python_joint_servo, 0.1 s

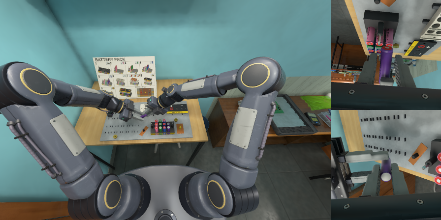R joints -6 45 19 103 21 28 0, 440 94 166, -1 70 -71, 1 -71 -70, 17. L joints 2 33 -10 109 40 51 50, 435 123 144, 1 -71 -71, 100 1 0, 28. Torso joints 538. Base. Camera 46 -1 742, 58 -2 -81, -3 -100 0
right.servo_j([-0.107, 0.784, 0.340, 1.796, 0.368, 0.480, 0.007])
right.gripper.move(0.017)
left.servo_j([0.042, 0.579, -0.182, 1.897, 0.703, 0.889, 0.869])
left.gripper.move(0.028)
torso.move(0.538)
base.move(0.000, 0.000, 0.000)

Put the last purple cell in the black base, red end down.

right.servo_j([-0.155, 0.755, 0.282, 1.807, 0.360, 0.479, 0.074])
right.gripper.move(0.000)
left.servo_j([0.054, 0.553, -0.182, 1.891, 0.682, 0.908, 0.833])
